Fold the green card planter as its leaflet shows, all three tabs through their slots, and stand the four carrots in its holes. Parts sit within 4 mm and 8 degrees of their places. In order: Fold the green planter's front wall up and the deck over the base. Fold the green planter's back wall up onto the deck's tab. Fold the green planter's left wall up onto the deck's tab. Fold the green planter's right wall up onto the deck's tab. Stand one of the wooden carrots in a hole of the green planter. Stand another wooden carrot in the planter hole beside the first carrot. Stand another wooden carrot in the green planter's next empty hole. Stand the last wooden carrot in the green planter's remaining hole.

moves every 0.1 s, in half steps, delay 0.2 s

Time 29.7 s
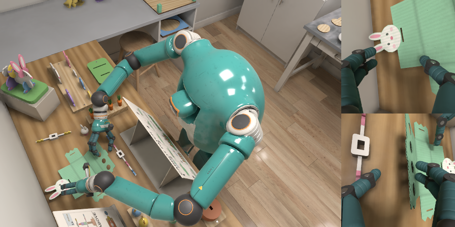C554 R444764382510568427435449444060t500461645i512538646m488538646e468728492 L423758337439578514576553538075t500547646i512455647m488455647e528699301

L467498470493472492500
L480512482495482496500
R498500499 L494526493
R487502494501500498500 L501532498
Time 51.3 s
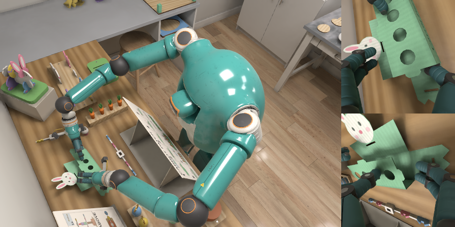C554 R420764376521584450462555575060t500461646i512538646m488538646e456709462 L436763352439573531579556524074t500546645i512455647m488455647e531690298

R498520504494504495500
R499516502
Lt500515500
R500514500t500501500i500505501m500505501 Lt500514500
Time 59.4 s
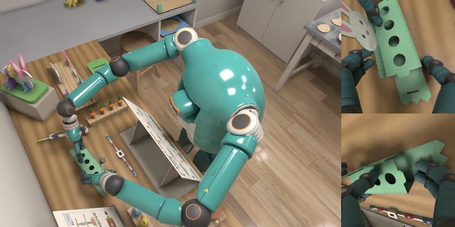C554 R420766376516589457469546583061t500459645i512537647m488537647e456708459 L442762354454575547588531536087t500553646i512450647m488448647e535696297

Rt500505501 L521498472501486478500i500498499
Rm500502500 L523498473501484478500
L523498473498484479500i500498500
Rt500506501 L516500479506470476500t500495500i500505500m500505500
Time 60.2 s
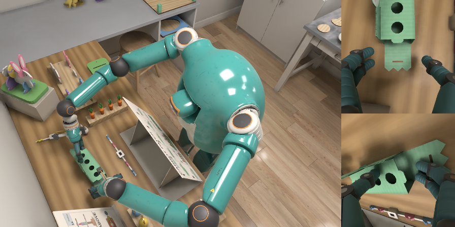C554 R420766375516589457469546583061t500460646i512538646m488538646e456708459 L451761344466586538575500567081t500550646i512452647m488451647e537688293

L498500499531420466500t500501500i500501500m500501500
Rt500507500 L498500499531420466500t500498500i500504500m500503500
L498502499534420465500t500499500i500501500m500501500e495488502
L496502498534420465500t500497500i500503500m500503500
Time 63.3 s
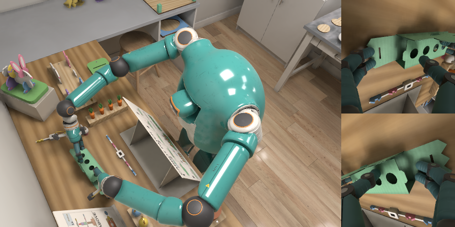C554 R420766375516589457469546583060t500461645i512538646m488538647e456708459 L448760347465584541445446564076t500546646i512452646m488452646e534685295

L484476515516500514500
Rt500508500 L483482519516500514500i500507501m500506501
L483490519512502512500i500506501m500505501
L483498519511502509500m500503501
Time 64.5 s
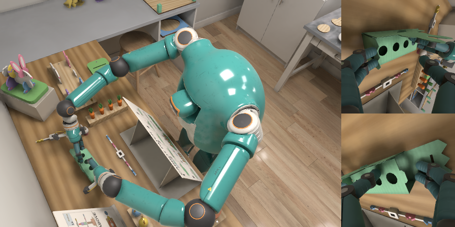C554 R420766375516589457469546583060t500461645i512538646m488538647e456708459 L441751355455571554454430554073t500546646i512455647m488456647e535689295

L504506495495500496500t500492500
L509510489491500491500t500497500i500502500m500502500
Rt500508500 L511514485489500491500t500494500i500506500m500506500
L512518488488500488500t500494499i500508499m500508499
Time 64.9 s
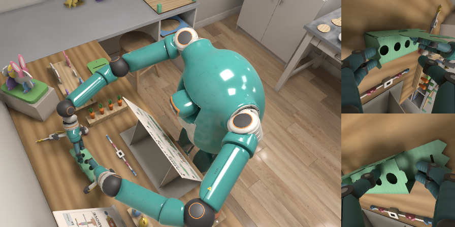C554 R420766375516589457469546583060t500461645i512538646m488538647e456708459 L442751354456573552452432556071t500542646i512454647m488454647e535689295

L509520495488500488500t500495500i500506500m500506500e483480508
L504524502488500488500t500495500i500505500m500505500
L502528505487500490500i500505500m500505500
L499528508489500491500t500499500i500501500m500501500
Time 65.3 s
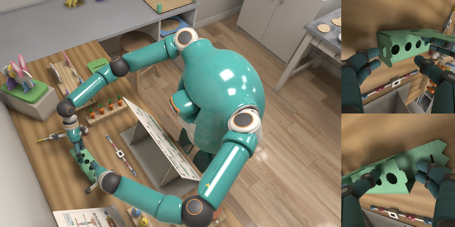C554 R420766375516589457469546583060t500461645i512538646m488538647e456708459 L445755353462581545447441561058t500537645i512462646m488462646e533685296

R503514503 L496526509t500489498i500508499m500508499
R503504503 L494526508497500497500t500499500i500503500m500503500
R503496503 L492526507t500495500i500505500m500505500
R501490507504498502500t500503500i500504500m500504500 L493524506t500505501i500499501m500499501
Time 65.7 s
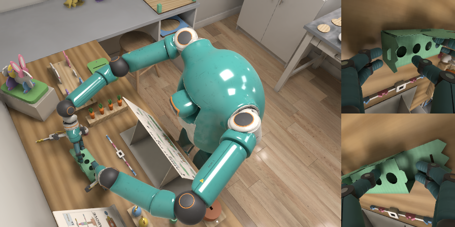C554 R421765375516589457469546583059t500461645i512538646m488538647e456708459 L445761354467585540445448565046t500530645i512467646m488467646e528684299

R488486512500490500500t500495501i500507500m500507500 L498516505i500499500m500499500
R475486517496482498500t500491501 L501508503
R469492521493476497500t500490500 Lt500502500i500499500m500499500
R469500525493476497500 Lt500502500
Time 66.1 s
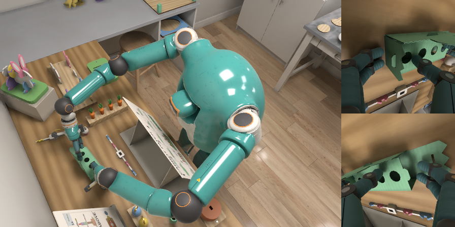C554 R419763377518589458465545582063t500463646i512542647m488542647e455706460 L444764355467586539445448565048t500533645i512468647m488468647e526687301

R472506527494478495500t500496499
R477510527494480495500
R485508518495486498500
hold
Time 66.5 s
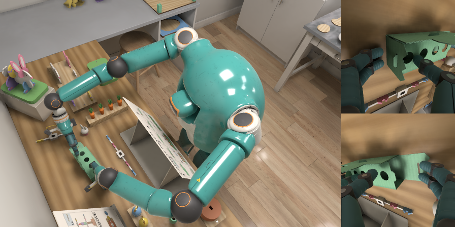C554 R412762383528586457454551572073t500454646i512545646m488545647e456702453 L444764355467586539444448565051t500535645i512467647m488467647e526687301

Lt500499500
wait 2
Lt500499501
R502504501
hold
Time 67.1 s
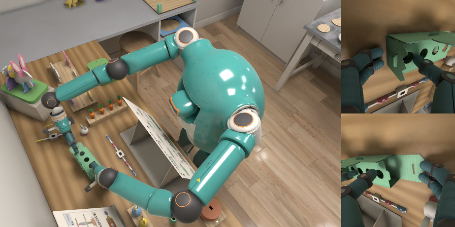C554 R411763384530585457451553569073t500454645i512545646m488545647e457700447 L444764355467586539444448565051t500535645i512467647m488467647e526687301

R500504500 Lt500499500
hold
Lt500499500
hold
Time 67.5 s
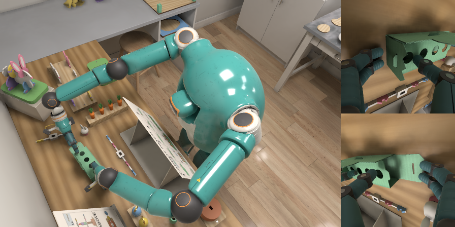C554 R411763384530585457451552570073t500454645i512545646m488545647e457700448 L444764355467586540444448565050t500535646i512467647m488467647e526687301

R500506504 Lt500498500
R499516513
R500518511
R505510498
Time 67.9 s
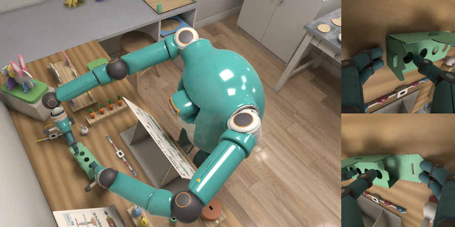C554 R411764385530585457451552570073t500454645i512545646m488545647e457700448 L444764355467586540444448565050t500534646i512467647m488467647e526687301

R511506490
R515506487501500498500
R511502490m500502500
R508500493i500501500 Lt500499499
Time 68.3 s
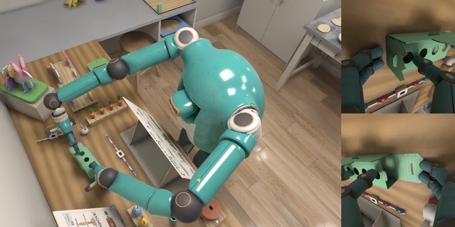C554 R412765384530585457451552570073t500454645i512544646m488544646e457702449 L444764355467585540444448565050t500534646i512467647m488467647e526687301

R507494494m500499501
R504486495497500497500
R503478497494500495500m500497501 Lt500499500
R504472495490500493500i500498500m500496501
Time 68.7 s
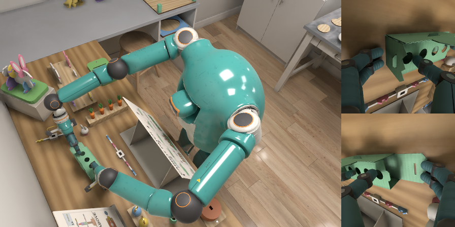C554 R414764383530586458451552570076t500454645i512547646m488548646e456702450 L444765355467585540444448565050t500534645i512467647m488467647e526687301

R507470494486500492500i500497500 Lt500499501
R509470491485500489500m500495500
R512476488483500488500i500496500m500494500 Lt500500501
R516480485483500488500 Lt500501501
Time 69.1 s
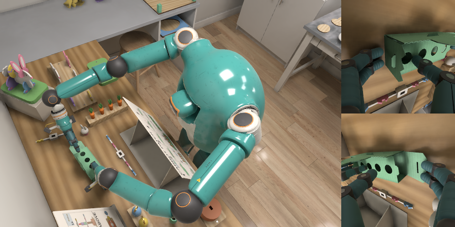C554 R414758383534581451454559566076t500454645i512547646m488548647e455702453 L444764355467586540444448565048t500533645i512467647m488467647e526687301

R516486485485500489500m500494500 Lt500502501
R516492483487500490500m500494500
R519500482e501508507 Lt500502501
R519504482495500496500i500501501e500510509 Lt500503501
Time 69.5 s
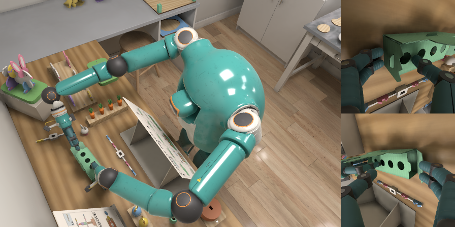C554 R417752380539573444458569559072t500454645i512542646m488545646e455702454 L444764355466585540444448565048t500532645i512467647m488467647e526687301

R514502484i500502500m500500501
R510502487m500501501
R509500491m500503500 Lt500501500
Rm500503500
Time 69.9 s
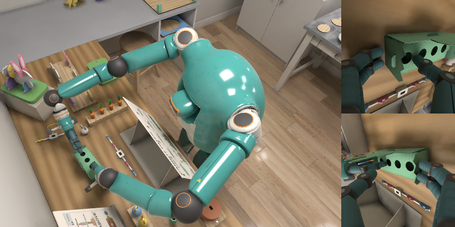C554 R420752376541570442460571557072t500454645i512544647m488541647e456704455 L444764355466585540444448565050t500535646i512467647m488467647e526687301

hold
Rm500502500
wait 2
Lt500499500
R498500499
Rm500499500
hold
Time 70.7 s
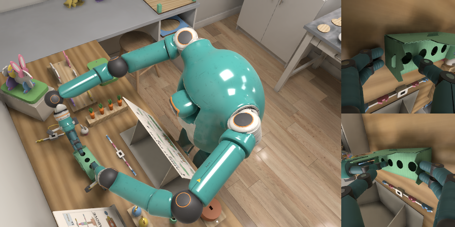C554 R421752376541570442460572557074t500454645i512545646m488546647e456704455 L444764355467586540444448565051t500535646i512467647m488467647e526687301

hold
R481490522501500503500t500509500i500491500m500492500 L500494500
R461474542502502505500t500512500i500488500m500488500 L503480497i500504500m500504500
R455456552505504518500t500512500i500488500m500488500 L510464487i500505500m500505500
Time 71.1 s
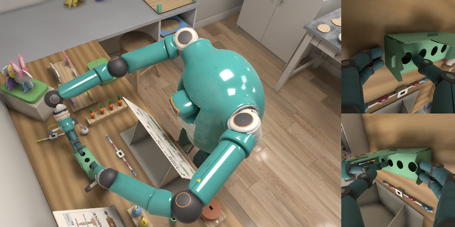C554 R421752376541570442460571557073t500454645i512544646m488545647e456704455 L444764355467586540444448565050t500534645i512467647m488467647e526687301

R460444550508504530500t500512500i500488500m500488500 L521452479i500505500m500505500
R469436550509506535500t500512500i500488500m500488500 L526444481i500505500m500505500
R480436548509506533500t500508500i500493500m500492500 L525444487501500503500i500505500m500505500
R505454553509506533500t500507499i500495499m500494499e498480598 L526458490502500510500t500499500i500501500m500501500
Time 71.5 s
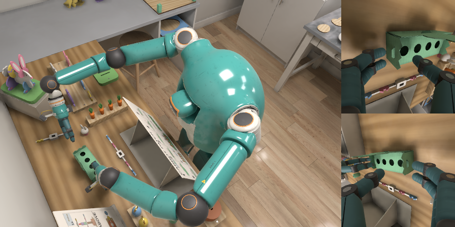C554 R411742387528578444450561561044t500469646i512530647m488531647e453700465 L447756352467586539444449565045t500534646i512472647m488472647e529682298

R529472557508506530500t500503500i500497500m500497500 L531472490501500518500t500491499i500505499m500505499
R552488559508506530500t500506499i500495499m500495499 L537480490502502525500t500495500i500502500m500502500
R564494557509504535500t500500501i500500501m500499500 L540482489502502529500t500495500i500502500e566484471
R572502559509504535500t500503499i500498499m500497499 L543486488503502532500t500496500
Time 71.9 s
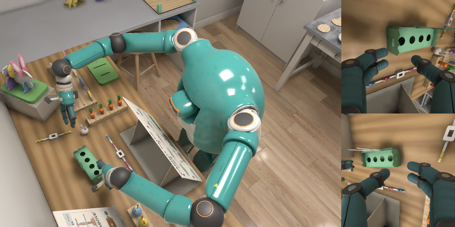C554 R413733399505586449441544568029t500477645i512523646m488524646e452696486 L453747350459582540450443565036t500530645i512476646m488476646e538676292

R569504562509504533500t500499500i500499500m500499500 L543484488502502534500t500491498i500507499m500507499
R557506568509504533500t500499500i500499500 L540486489502502529500t500499500i500501500m500501500
R545504575509504533500 L535484491503502528500t500500501i500499500m500499500
R529504581509504533500 L529488493503502523500
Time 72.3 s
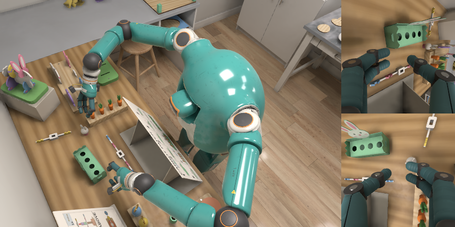C554 R427734413480587455435522573025t500479645i512521646m488521646e459694508 L462744347441569542466431564026t500523645i512480646m488479646e553674286

R515508584508504530500 L524490495501502518500
R500522557507502519500 L514494498500500511500
R486538522503502508500 L505498498500500504500
R483534499
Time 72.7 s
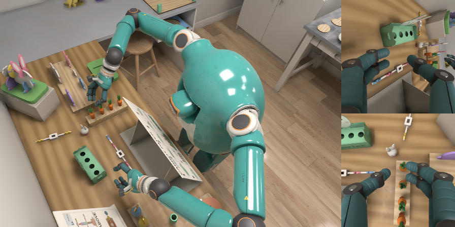C554 R432735430458582462435502576026t500478645i512521646m488521646e469688525 L467740346431558543478426563030t500524646i512477646m488477646e566677283

R493518497
hold
R502500501
hold
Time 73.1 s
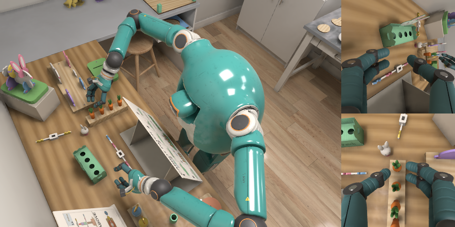C554 R429740431457582462435501576026t500478645i512521646m488521646e470691526 L467740346431557544478426563030t500524646i512477646m488477646e567678283

hold
R494516493
R489530486501498498500
R488534483
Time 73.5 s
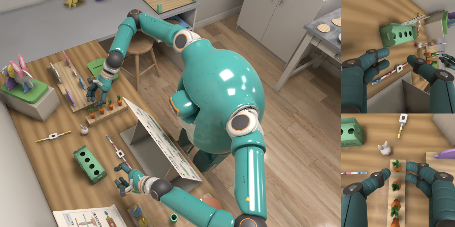C554 R429740431457582462435501576026t500478645i512521646m488521646e471691526 L467740346431557544478426563030t500524646i512477646m488477646e567678283

R490528484
R492524490e492512488
R495520491t500503500i500497500m500497500
R495512496t500504500i500496500m500496500
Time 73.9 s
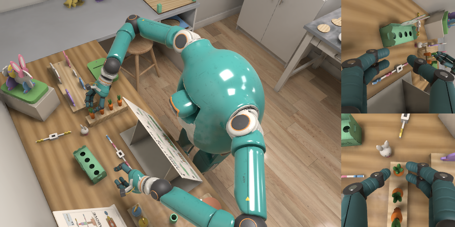C554 R427747427458582462435502576026t500478645i512521646m488521646e469696523 L467740346431557544478426563030t500524646i512477646m488477646e567678283

R495504496t500504500i500496500
Rt500504500i500496500m500496500
Rt500504500i500496500m500496500
Rt500504500i500496500m500496500
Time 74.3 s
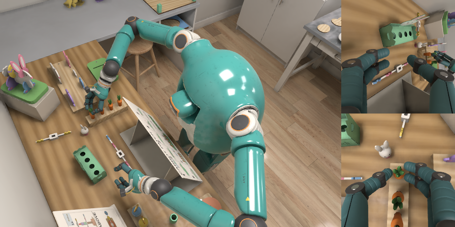C554 R426750426458582462435501576018t500482645i512517646m488518646e468698521 L467740346431557544478426563030t500524646i512477646m488477646e567678283

Rt500504500i500496500m500496500
Rt500504500i500496500m500496500
Rt500499500i500496500m500496500
Rt500502499i500499499m500499499
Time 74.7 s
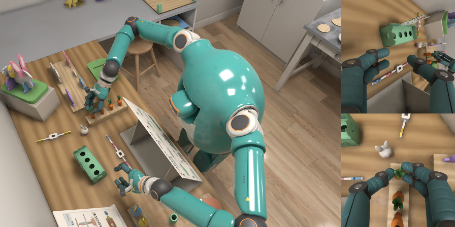C554 R426749426458582462435501576010t500486645i512513646m488513646e468698521 L467740346431557544478426563030t500524646i512477646m488477646e567678283

hold
R500494500t500505498i500499499m500499499
R500482500
R500466500t500503499i500498500
